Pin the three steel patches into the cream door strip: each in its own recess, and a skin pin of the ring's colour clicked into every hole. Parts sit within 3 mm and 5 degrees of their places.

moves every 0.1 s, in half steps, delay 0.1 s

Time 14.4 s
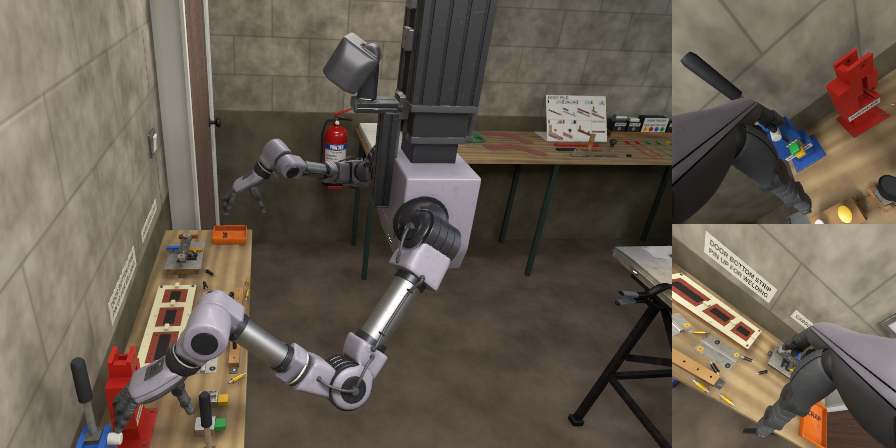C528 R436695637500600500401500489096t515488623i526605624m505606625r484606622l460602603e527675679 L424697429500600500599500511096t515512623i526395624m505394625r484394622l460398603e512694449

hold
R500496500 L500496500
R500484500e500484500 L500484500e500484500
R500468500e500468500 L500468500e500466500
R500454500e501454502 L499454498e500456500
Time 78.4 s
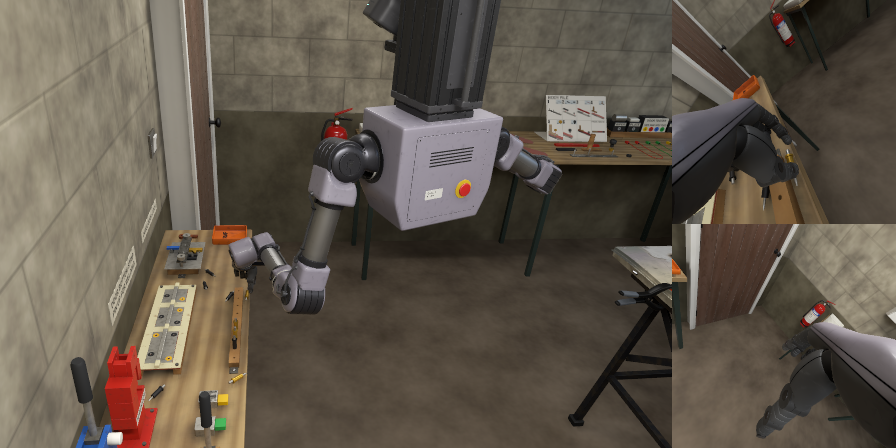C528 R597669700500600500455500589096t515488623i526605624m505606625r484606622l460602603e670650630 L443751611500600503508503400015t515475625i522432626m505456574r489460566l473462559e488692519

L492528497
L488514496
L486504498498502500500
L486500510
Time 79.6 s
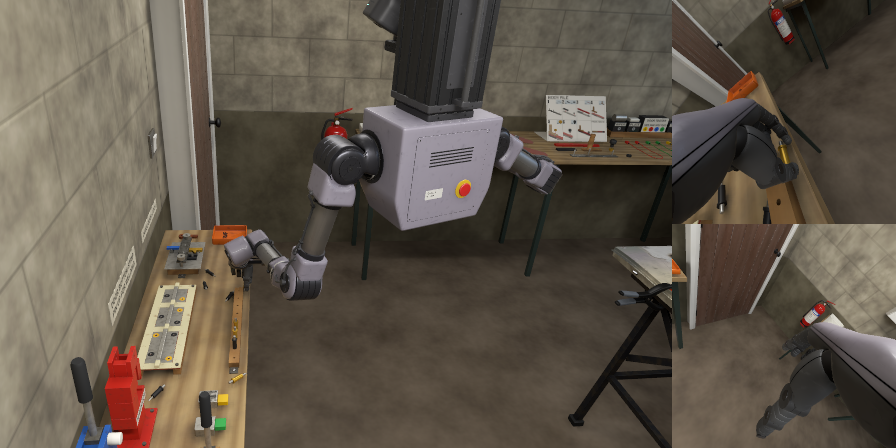C528 R597669700500600500455500589096t515488623i526605624m505606625r484606622l460602603e670650630 L438757625501600502507502400015t515475624i522432626m505456574r489460566l473462559e486694537

L497498520
L498488510
L499476504
L500468498
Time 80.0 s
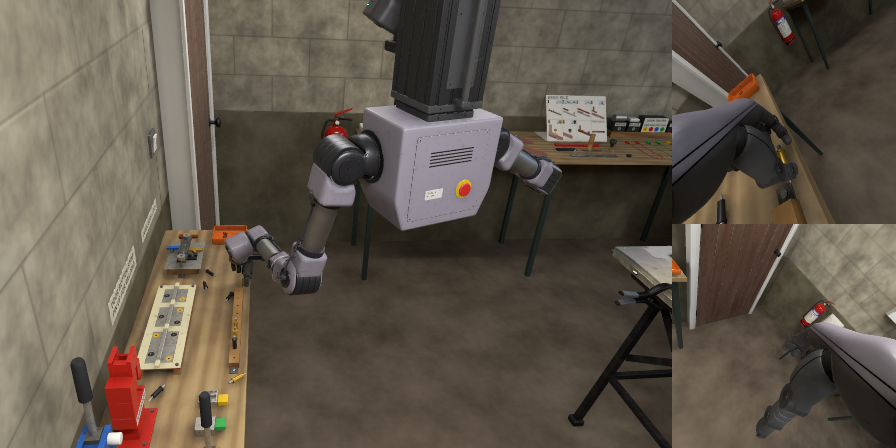C528 R597669700500600500455500589096t515488623i526605624m505606625r484606622l460602603e670650630 L438756629501600502507502400015t514474624i522432626m505456574r489460566l473462559e486693542

L500466498500498500500
L500478498
hold
hold
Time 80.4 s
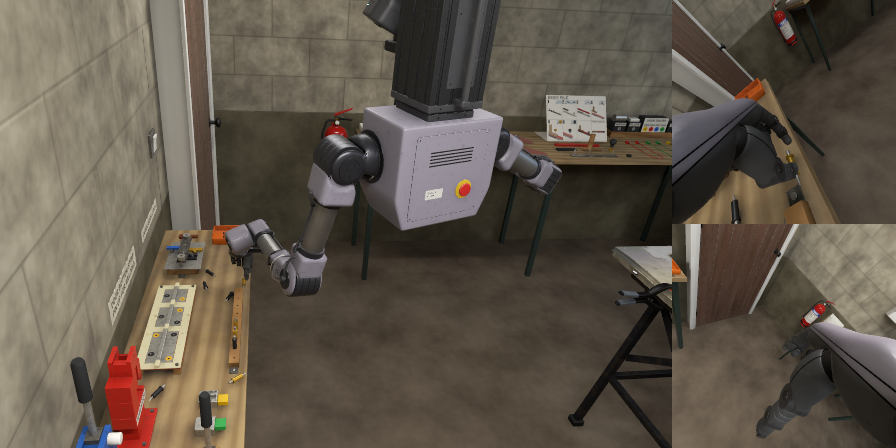C528 R597669700500600500455500589096t515488623i526605624m505606625r484606622l460602603e670650630 L438749629501600502508502400015t514474624i522432626m505456574r489460566l473462559e486693540

hold
hold
L498498502500518500500t501498500i500503500
L495496503500536500500t501496500i500506499
L493494503498548500500t501500500i500502499
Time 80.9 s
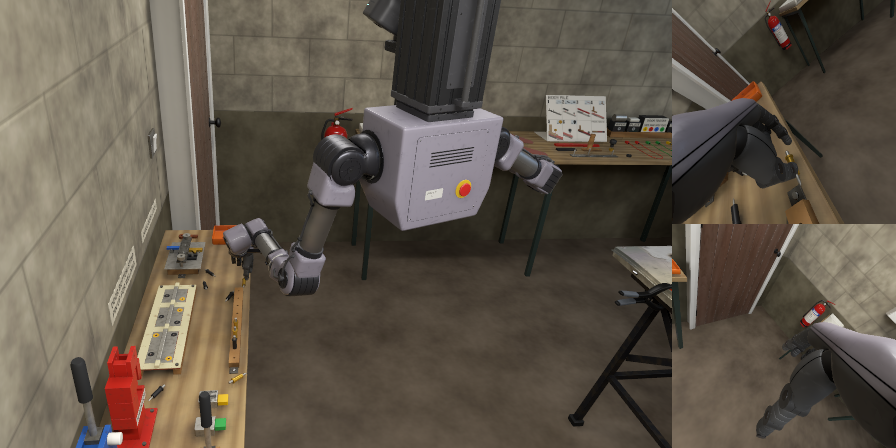C528 R597669700500600500455500589096t515488623i526605624m505606625r484606622l460602603e670650630 L438749629501600502499502400013t515473624i522434626m505456574r489460566l473462559e484693540

L496496501496554499500t500499500i500502500
L493496503498554498500i500499500
L493496503498554498500
L495496503496552497500
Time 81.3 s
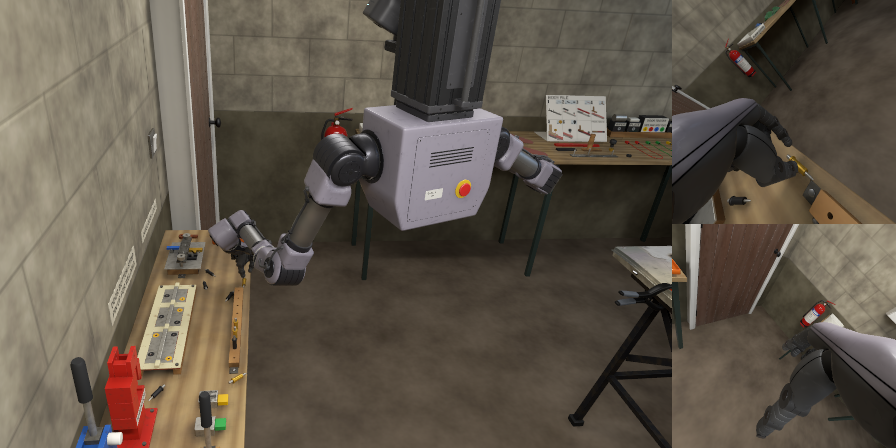C528 R597669700500600500455500589096t515488623i526605624m505606625r484606622l460602603e670650630 L436748630501600500461501408011t515472624i522436625m505456574r489460566l473462559e475690546

L495496503496548499500
L495496503498550500500
L495496503498556498500
L493496505496556497500
